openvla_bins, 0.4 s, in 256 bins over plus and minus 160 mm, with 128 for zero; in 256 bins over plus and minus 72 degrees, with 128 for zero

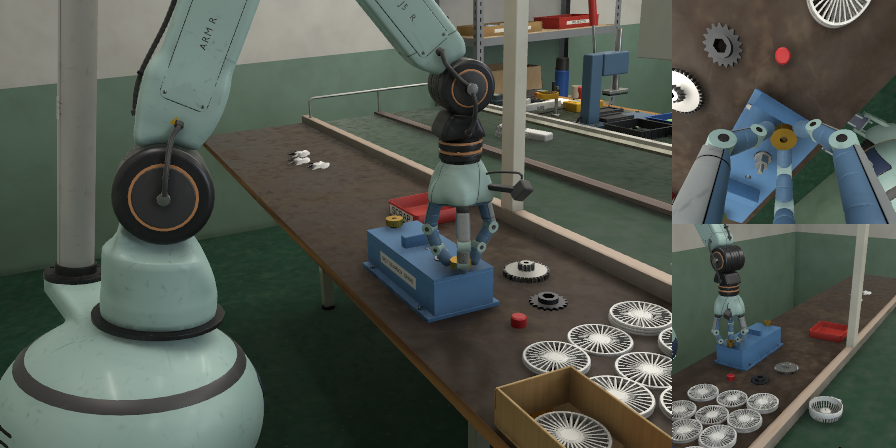R 182 51 966, 6 94 33, -91 19 -37, 25, tips 0 -21 147, 18 10 147, -18 11 147. Camera 466, -7 -94 -33

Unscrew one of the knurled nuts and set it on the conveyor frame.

127 128 128 124 66 106 14 128 136 125 118 122 121 138 122 122
